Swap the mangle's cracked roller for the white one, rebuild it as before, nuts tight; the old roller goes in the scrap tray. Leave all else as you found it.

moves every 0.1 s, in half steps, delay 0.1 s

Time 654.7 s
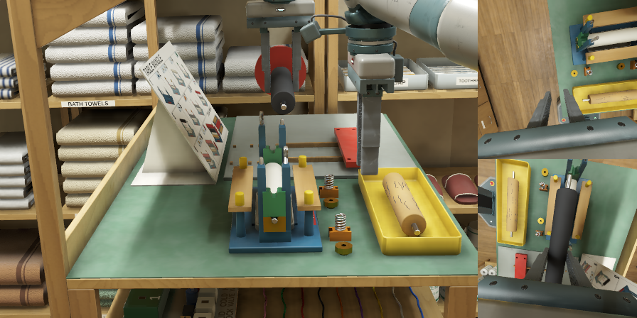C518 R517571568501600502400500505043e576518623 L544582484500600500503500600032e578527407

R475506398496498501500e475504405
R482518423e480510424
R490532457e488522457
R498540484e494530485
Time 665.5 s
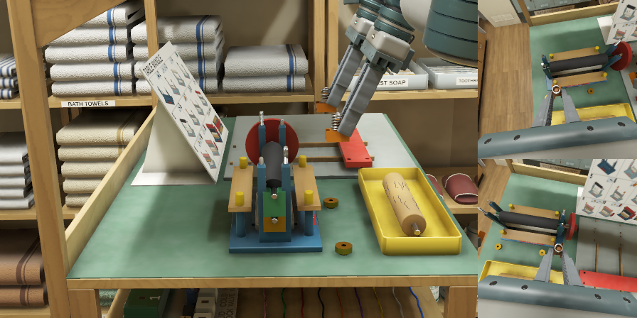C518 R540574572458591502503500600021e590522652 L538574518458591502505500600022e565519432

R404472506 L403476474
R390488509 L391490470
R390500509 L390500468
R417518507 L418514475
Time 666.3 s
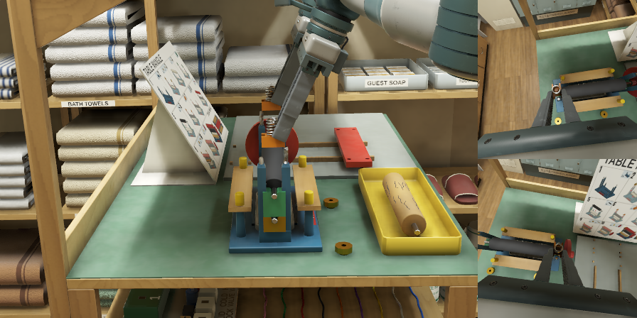C518 R515578573458591502503500600021e586526646 L512578511458591502504500600022e565525429

R502540499 L502540499
R502528499 L502528499
R504518499 L504516500
L504506500
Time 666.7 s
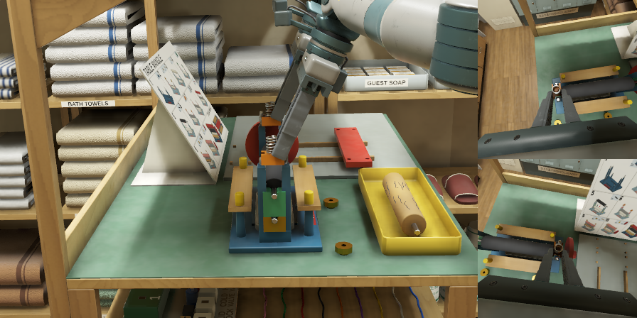C518 R515585573458591502503500600021e585530646 L512584511458591502504500600022e565528428

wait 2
R502498499
hold
L502500499
R502504499 L502506499
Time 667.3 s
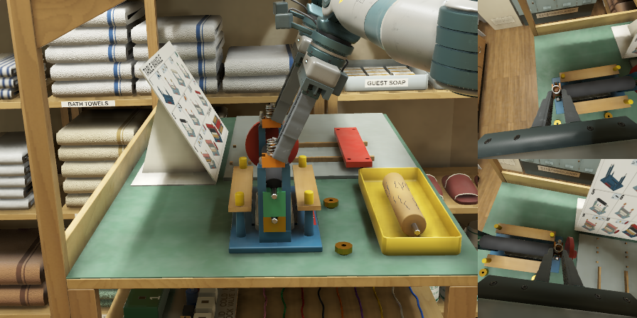C518 R515585574458591502503500600021e585530646 L512585511458591502504500600022e565528428

R502514499 L502514499
R502530499 L502530499
R502546499 L502542499
R501548497 L500546500
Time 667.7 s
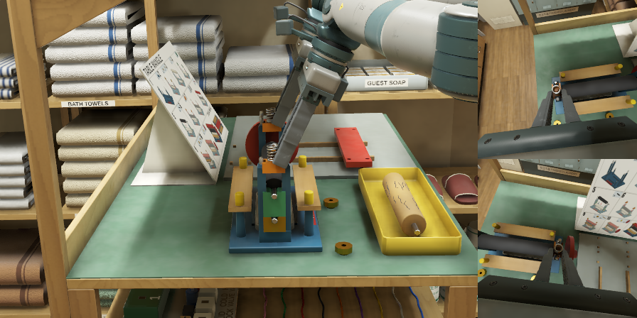C518 R515589574458591502504500600021e586533646 L512590511458591502504500600022e565531428

R501540497 L502540499
R501528497 L502526499
R501518497 L502516499
hold
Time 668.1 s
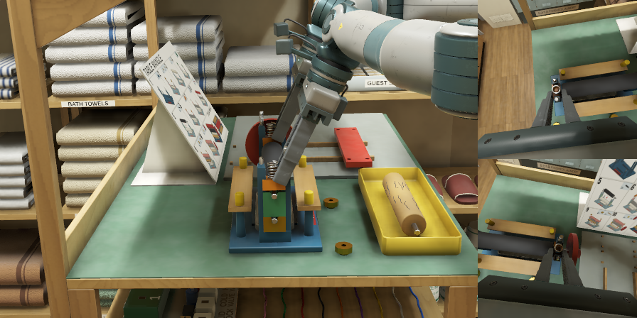C518 R515596574458591502504500600021e585536646 L512596511458591502504500600022e565535428

hold
R501498497498500501500
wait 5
L501500497
hold
hold
R501498497500500500510 L502500499500500500510
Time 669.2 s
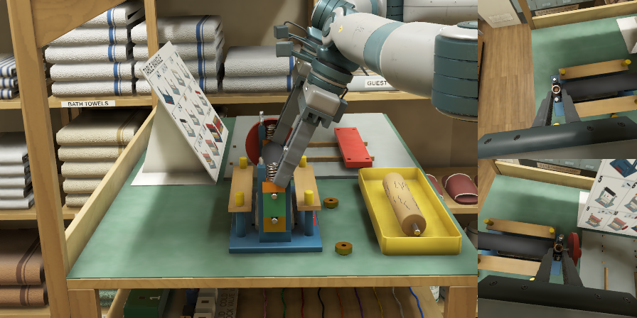C518 R515596574458591502504500600021e586537646 L512596511458591502505500600022e565535428

R502498499500500500509 L502500499500500500509
hold
hold
R504490500e498490501 L504492499
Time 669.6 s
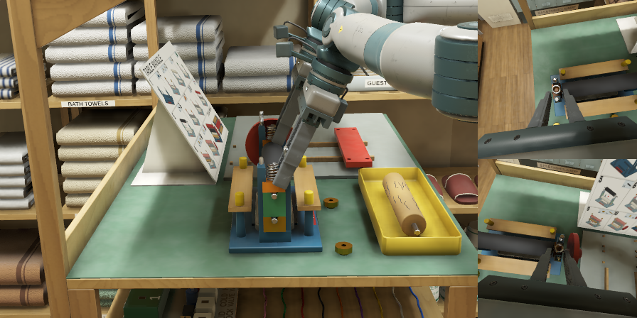C518 R515596573458591502504500600030e586537646 L512596511458591502505500600031e565535428

R510478498 L510482498e500488500
R521454499e498480501 L519458499e502472499
R535428498e504466505 L533430498
R547408500e507456508 L544410499
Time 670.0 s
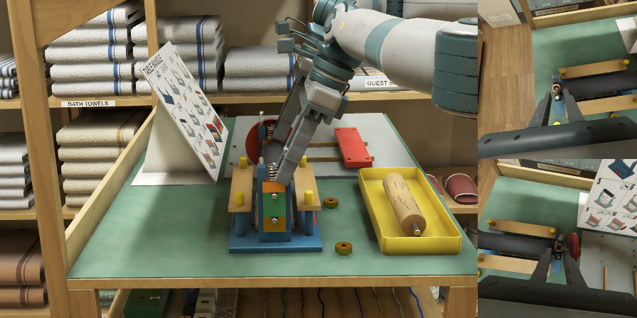C518 R517591573458591502504500600030e586533647 L514592511457590502505500600031e566531427

R551392500e510438509 L549396499
R555406510503492497500e517444517 L554408491499500496500
R555430527509482495500 L559428474498500488500
R556468554515466488540 L564466448497500475500
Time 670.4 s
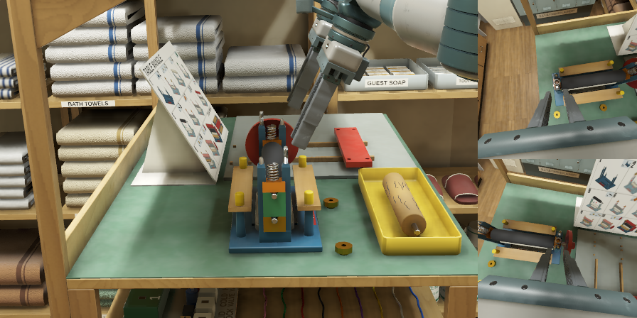C518 R526574574458591501501499600030e589522651 L523575510458591502505500600031e567521425

R560506580520450484540 L573504420499500462500
R562534599522438479526 L578536401498498454500
R563548607524432478500 L580550394498500449500
R562550609521430477500 L570546406498500454500
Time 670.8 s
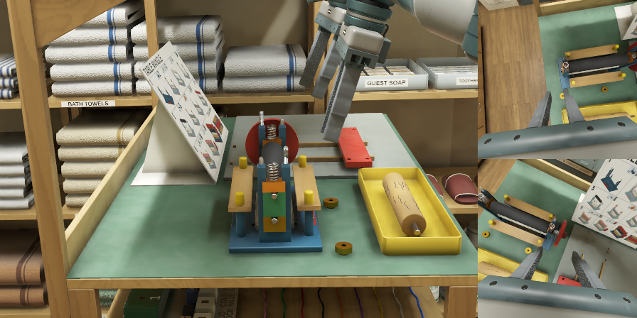C518 R536576588467594501470489595074e600524664 L535576496479598501504500600031e574523413

R563550611521428477500e576518572 L553536429499500464500
R563550611518428479500 L533522456498500477500
R563550613516426479500 L518510479
R563550613513426478500
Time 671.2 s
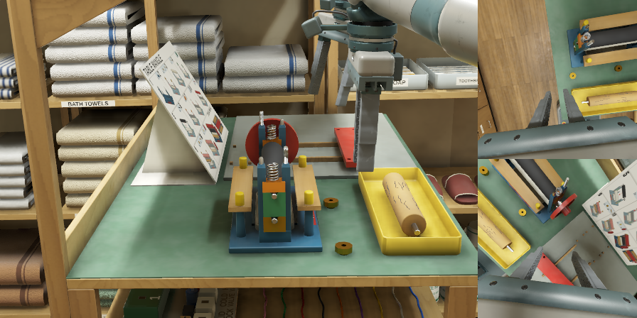C518 R547585608479598500431485571074e614528676 L544582484499600501505500600031e578527406

R563550611511426479500
R562548609509428479500
R561548606508428480500
R552540589505438483500
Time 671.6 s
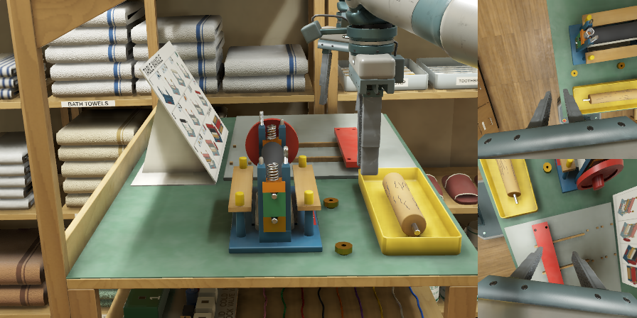C518 R558594628492600500406493532074e628532685 L544582484499600500505500600031e578527406

R540528566501454487500
R525516540501472491500
R511506519
R504502505502494499500
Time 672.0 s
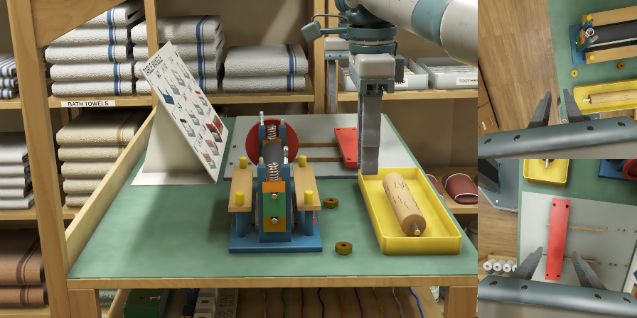C518 R564599639500600499400500506074e634534688 L544582484499600500505500600031e578527406

R502498499
hold
hold
R502506499
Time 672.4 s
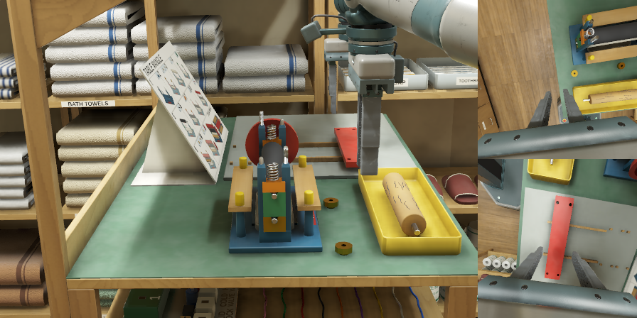C518 R564599640500600500400500504074e635534688 L544582484499600500505500600031e578527406

R502518499e493502498
R502540499e495510498
R502558499500502500500e495516498 L502500499
R503572497
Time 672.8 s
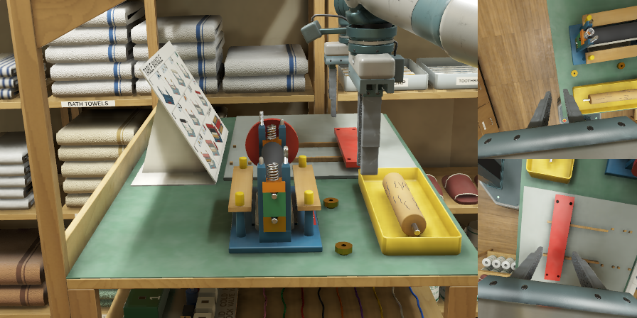C518 R564604640500600500400500504074e634536688 L544582484499600500505500600031e578527406

R502576499
R504570499
R502558499
R501540497
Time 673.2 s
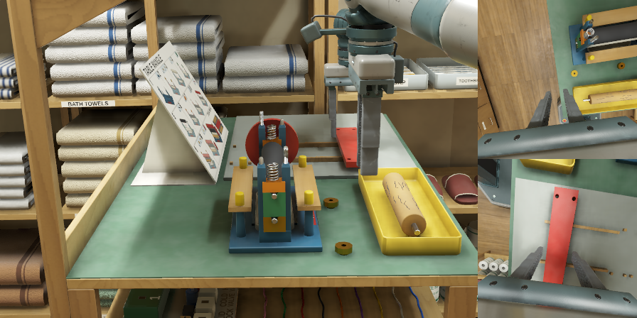C518 R564617640500600500400500505074e634540688 L544582484499600500505500600031e578527406

R501524497
hold
R502502499
hold
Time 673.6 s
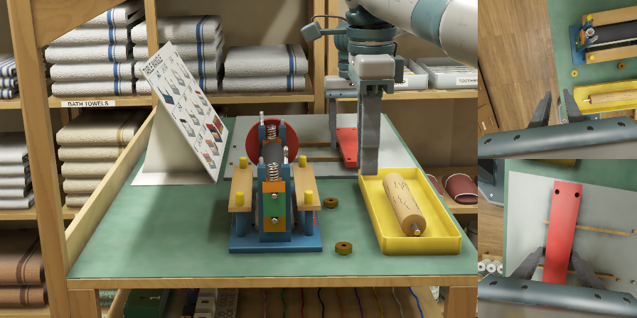C518 R564622639500600500400500505074e634542687 L544582484499600500505500600031e578527406

R502498499500500500460
R502498499500500500460
R502498499502500499460
R502498499500500500490
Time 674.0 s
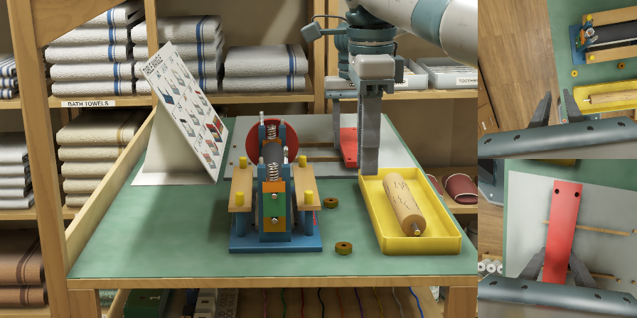C518 R564622640500600500400500505057e634542687 L544582484499600500505500600031e578527406

R502498499500500500490
R502498499500500500490
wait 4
R501480497
R501460497
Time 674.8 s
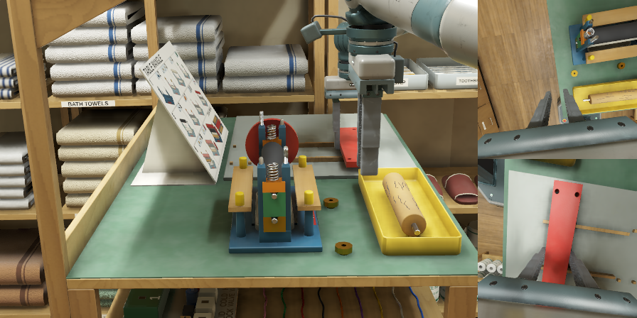C518 R565622640501600500400501505057e634542687 L544583484499600500505500600031e578527406

R499422498
R501392497e498460501
R501372497
R500370496
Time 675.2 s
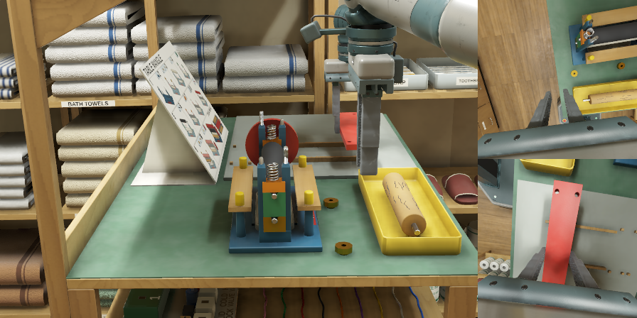C518 R564606640500600500400500505057e634536688 L544582484499600500505500600031e578527406

R498380488
R490390480
R484404468e463460482
R478414457
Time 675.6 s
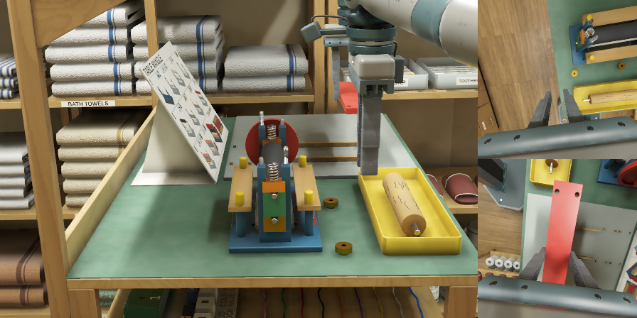C518 R563587637500600500400500505057e631529686 L544582484499600500505500600031e578527406

R473428446
R467440433
R460456421
R452468411
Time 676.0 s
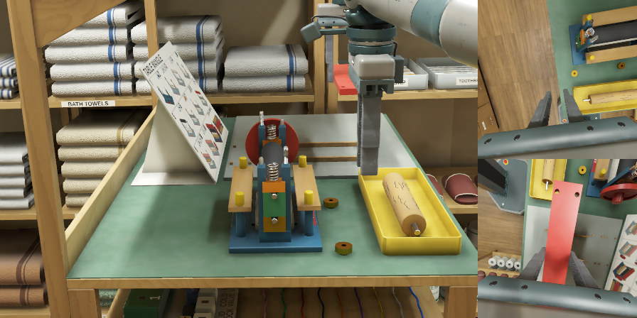C518 R557576626501600500400501505057e621524680 L544582484499600500505500600031e578527406

R448480400e412480435
R443488393e409486427
R441494387e408486419
R440494386e410492414
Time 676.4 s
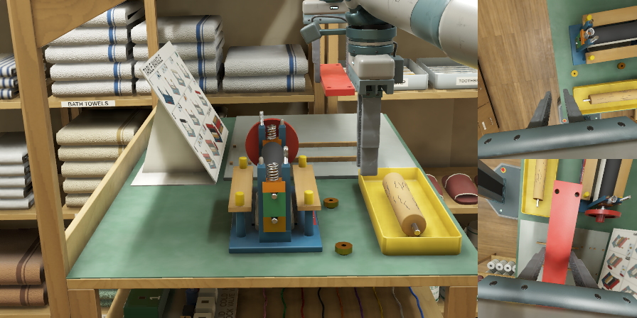C518 R546574608501600500400501505057e605521668 L544582484499600500505500600031e578527406

R440496386501498502500e415490408
R440496386e420492404
R439496386e424496400
R439496388e429496396
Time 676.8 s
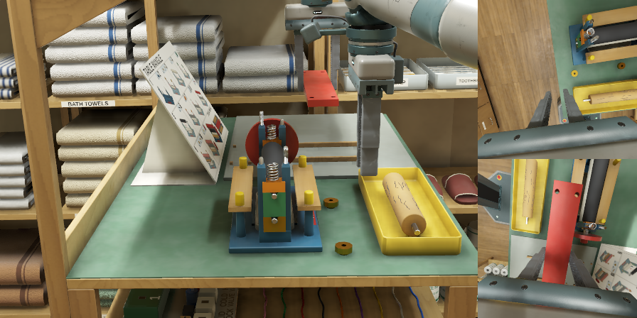C518 R535575588501600501400501505057e590519651 L544583484499600500505500600031e578527406

R439496388e434498390
R439496388e441496387
R439496388e445498382
R439496388e449500374
